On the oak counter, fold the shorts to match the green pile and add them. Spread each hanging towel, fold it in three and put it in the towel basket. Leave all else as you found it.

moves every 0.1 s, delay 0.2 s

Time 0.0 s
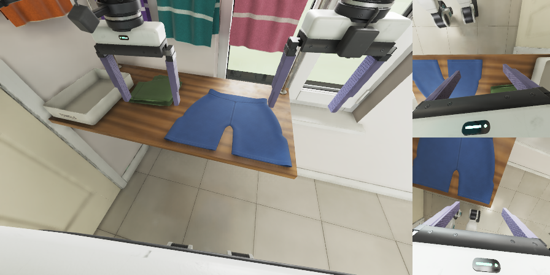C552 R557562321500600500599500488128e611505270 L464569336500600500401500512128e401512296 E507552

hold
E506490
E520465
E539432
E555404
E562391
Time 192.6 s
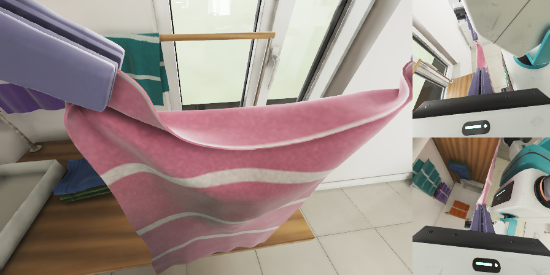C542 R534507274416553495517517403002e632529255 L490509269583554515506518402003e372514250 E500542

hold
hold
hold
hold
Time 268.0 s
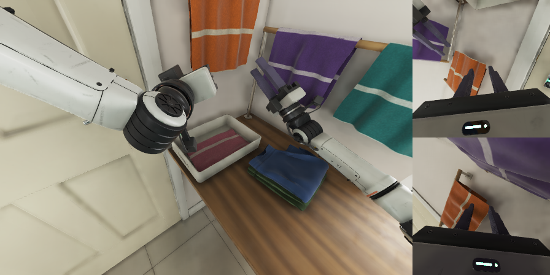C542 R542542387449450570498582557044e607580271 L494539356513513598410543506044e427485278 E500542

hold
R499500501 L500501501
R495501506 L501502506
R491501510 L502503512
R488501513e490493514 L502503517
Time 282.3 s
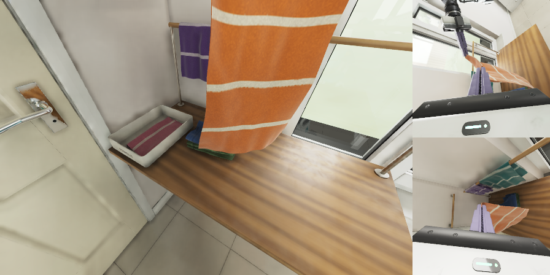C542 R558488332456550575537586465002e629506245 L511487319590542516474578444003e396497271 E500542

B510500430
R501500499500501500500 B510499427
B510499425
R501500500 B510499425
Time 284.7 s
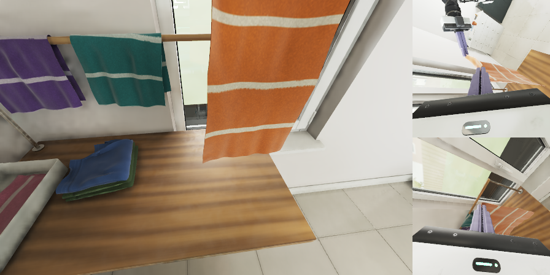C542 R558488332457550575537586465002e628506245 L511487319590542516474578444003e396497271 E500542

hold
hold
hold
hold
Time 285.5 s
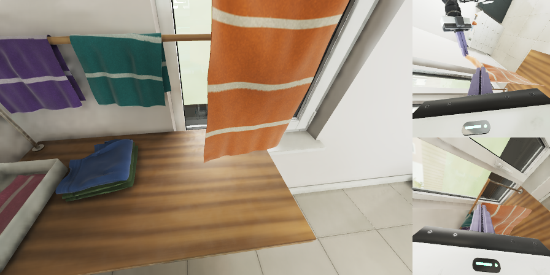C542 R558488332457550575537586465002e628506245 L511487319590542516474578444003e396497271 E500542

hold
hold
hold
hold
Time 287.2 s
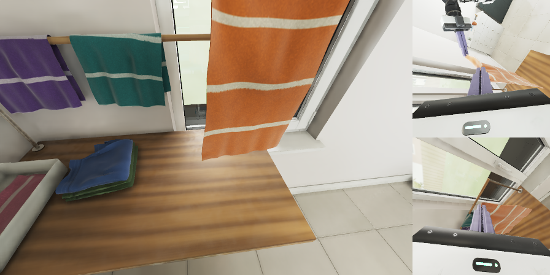C542 R557488331457550575535586463002e628505245 L510488318590542515474577442003e395497271 E500542

R490505479490504505500 L489505483492499499500
R489506476489504506500 L487506481490499499500
R488507473488505507500 L486507479489498500500
R487508471487505508500 L485508477489498500500
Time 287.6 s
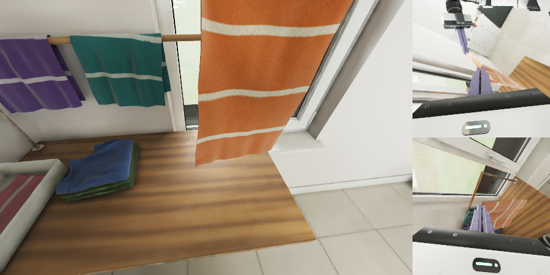C542 R553490322457557570526582449002e628503244 L505490311590542512476570433003e390499267 E500542

R487508470486504508500 L485509476489498500500
R487508470486504508500 L486508476488497500500
R488508471486503507500e499499503 L487508477489497500500e486505482
R489508472487502507500e499502507 L488508477490497500500
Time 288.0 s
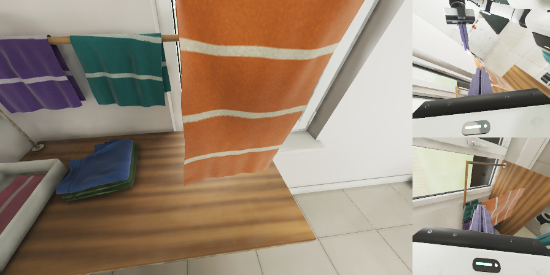C542 R547494309454565561512572432002e627502243 L499494300590544509480557421003e383502260 E500542

R490507476488501507500e500503505 L489508479491497500500
R492507478489500506500 L491507481492497500500
R494506480489499505500 L494506483492497501500
R496506481490498505500 L496506483493496501500
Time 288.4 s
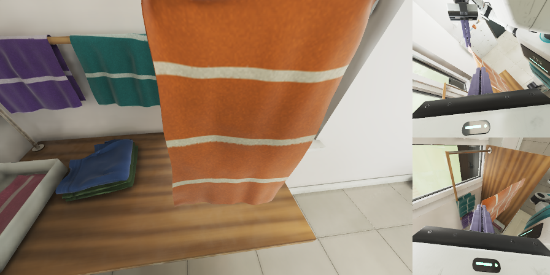C542 R543497297449570549504559419002e627503244 L494497291589544508485546413003e377505253 E500542

R497506482490498504500 L496506482494496501500
R496506481489497504500 L496506481494495500500
R496506481488497504500 L496507481493495500500
R497507481488497504500 L496506482493495501500
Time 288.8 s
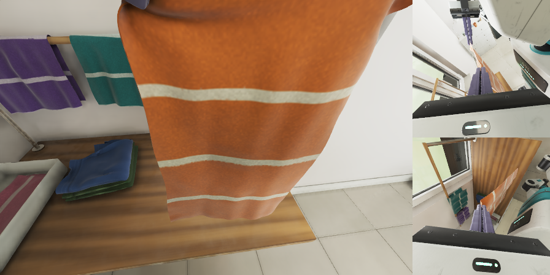C542 R541500289442573536503546411002e628504245 L492500283588546509491537407003e374507248 E500542

R497507481488497503500 L497506481493495501500
R497507481488497503500 L497506481493495500500
R497506482488497503500 L497506482494495500500
R498505484489497502500e502502498 L498505483494496501500
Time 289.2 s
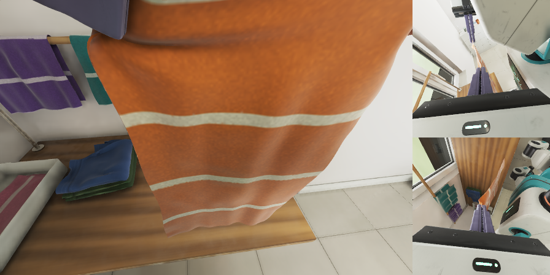C542 R540503280437575520505529404002e629506245 L491503274587547512499527404003e372509242 E500542

R499504486490497502500 L498505485495496501500
R499504487490497502500 L498505486495496500500
R499504489492498501500 L499504488496496500500e498505498
R499503491494498501500 L499503490497497501500
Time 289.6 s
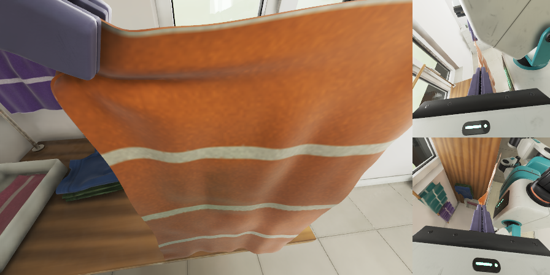C542 R539505273434575504508513401002e630508245 L490505268586548514505519402003e370511239 E500542

R500502494495499501500 L499502494
R500501496497499501500 L499501496498499500500
hold
L500500499500500500500
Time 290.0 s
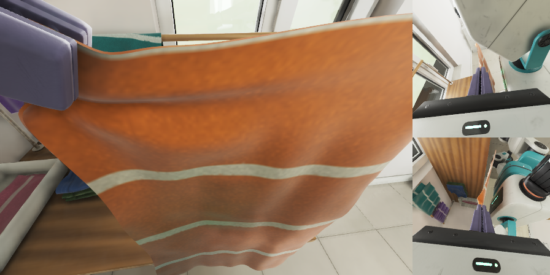C542 R538506270433574498510506401002e630509245 L489506264586549515509515402003e370512238 E500542

L500500500
hold
R500500500
hold
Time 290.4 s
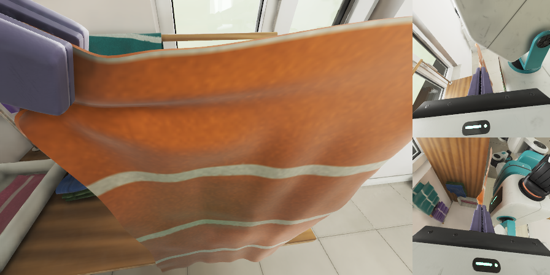C542 R538506270433574498510506401002e630509245 L490506264586549515509515402003e369512238 E500542

hold
hold
hold
hold
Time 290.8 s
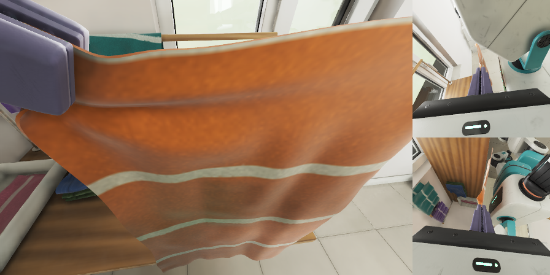C542 R538506270433574498510506401002e630509245 L490506264586549515509515402003e369512238 E500542

hold
hold
hold
hold
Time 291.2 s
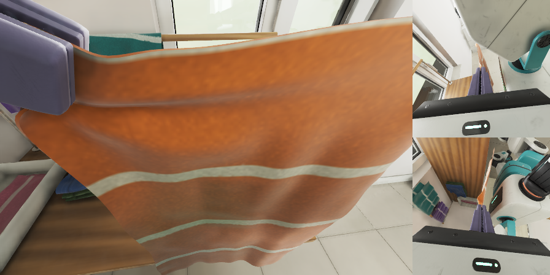C542 R538506270433574498510506401002e630509245 L490506264586549515509515402003e369512238 E500542

hold
hold
hold
hold
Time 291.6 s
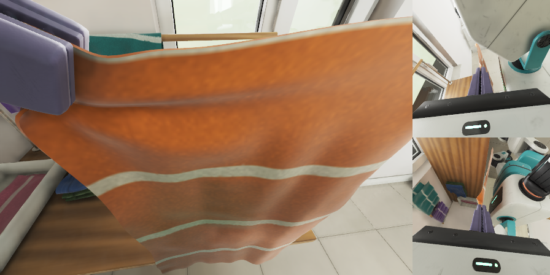C542 R538506270433574498510506401002e630509245 L490506264586549515509515402003e369512238 E500542

hold
hold
hold
hold
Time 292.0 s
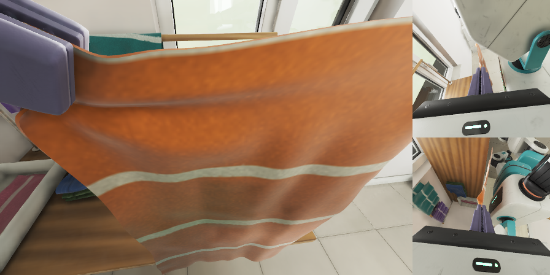C542 R538506270433574498510506401002e630509245 L490506264586549515509515402003e369512238 E500542

hold
hold
hold
R500503500499500500500 L500504500499500501500
R500507500499500499500 L499508500499499502500
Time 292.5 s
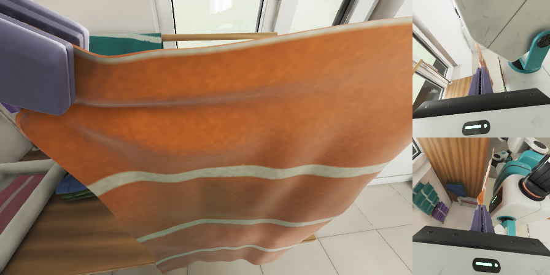C542 R538506270433574498510506401002e630509245 L490506264586549515509515402003e370512238 E500542

R500513501 L499512501498499504500
R500517502499500499500 L499516502497499505500
R501520502499499499500 L500521502496498505500
R501522502498499498500 L500523502496497505500
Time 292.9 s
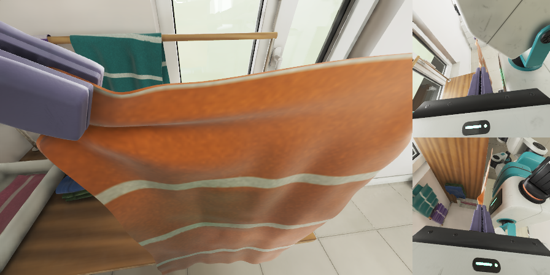C542 R538511271434575497510505401002e631511245 L489511265583554515509513401003e370512239 E500542

R500523503 L499523503496498505500
R499523504499500498500 L499523504496498505500
R499522508499500498500 L499522508495497503500
R499521514499500497500e500501502 L498522513495496501500
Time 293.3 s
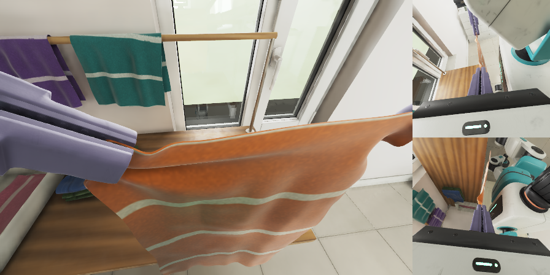C542 R538522272436576494511502401002e633515245 L489522266578560514512507401003e370512240 E500542

R498522522500501496500 L497523522495495499500
R497523529501501496500 L496524528494494498500
R496524534501502496500 L495524533493493498500
R496525536501502495500 L495524537493493498500
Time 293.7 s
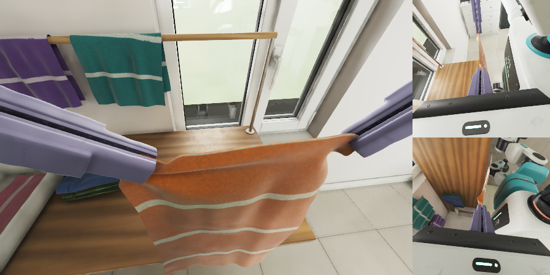C542 R537532281440580494511501401002e632515248 L488532275578561514519498402003e369516242 E500542

R496524536502502495500 L495524537493492498500
R496524534502502496500e492495515 L495524535493491498500
R496524532502502497500 L495523532494491499500
R497524530502502496500 L496524531494490500500
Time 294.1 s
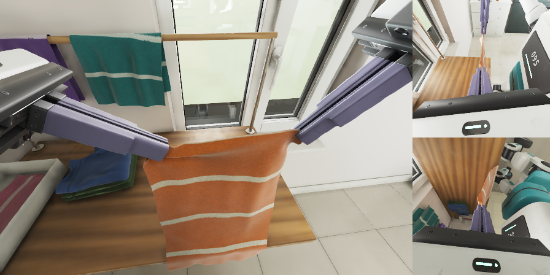C542 R535543297445584497509502400002e628514256 L486543291579560515529486405003e369520246 E500542

R497524530502502496500 L496524532493489500500
R496524531502502497500 L496524531493489500500e504497509
R496524531502503497500 L495524531493489500500e504496509
R497524530503503496500 L495524531493488500500
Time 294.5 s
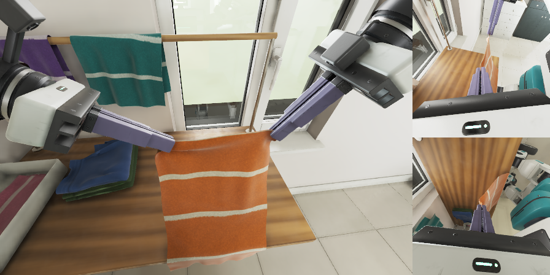C542 R533555312450587500506504400002e623514264 L484555306576562521545475414003e370520250 E500542

R497524530503502496500 L496524530493488500500
R496524530502502497500e487499516 L496524530493488499500
R496524530502502497500 L496523530493488499500
R497523529503502496500 L496523529494489499500
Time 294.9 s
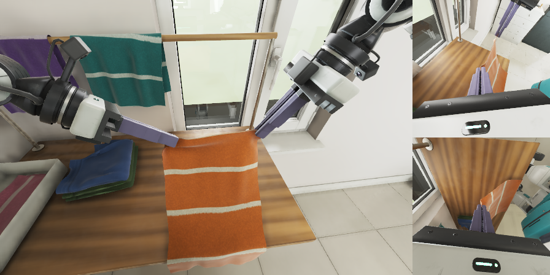C542 R531566326455589504503506400002e618514272 L482566320572564527558465427003e373520256 E500542

R497523528503502496500 L497523528495490499500
R497523527503502497500 L497523527496490499500
R497523527503501497500 L496523527497490499500e509496513
R497523527503501496500 L497522527498490500500
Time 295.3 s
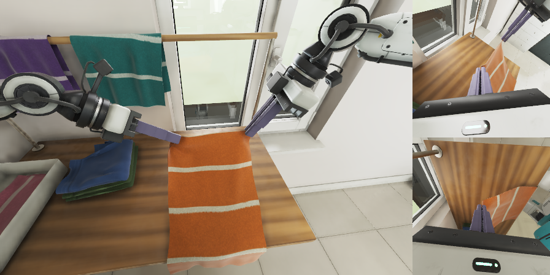C542 R530576337460591508502509400002e611516279 L481576331569565532567459438003e377520263 E500542

R496523527503501496500 L496522527499490501500
R497523527504501496500 L496523526500490502500e510502515
R497522526504501496500 L496523526502490502500e509508515
R497522525504501496500 L497522526502489502500e509510515
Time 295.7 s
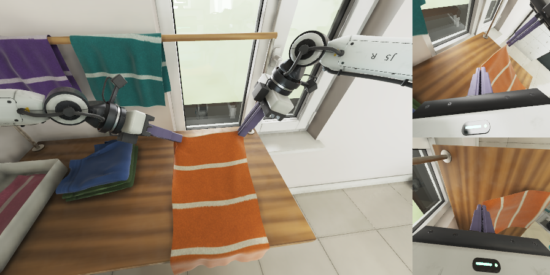C542 R529586349466593512502514401002e604519286 L480586343563566540576459450003e382519270 E500542

R497521525504501496500 L497521525502489503500e511512516
R497520523503501497500 L497519524503490503500
R497518521503501497500 L496518522503491502500
R498517520503501497500 L496516520502493502500
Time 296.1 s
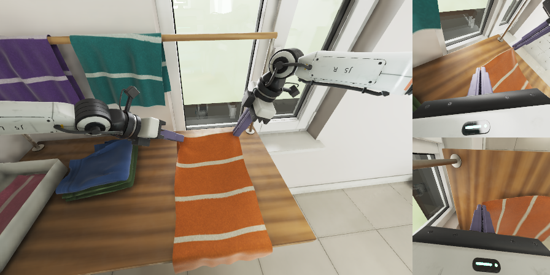C542 R527596361472594517501518402002e595522292 L479596355552567553585464462003e386524277 E500542

R498516519503501496500 L496515519501494501500
R498515519503501496500 L498515519501494501500
R498514518503501496500 L498514518502494501500
R498514518503501497500 L497514518502494500500
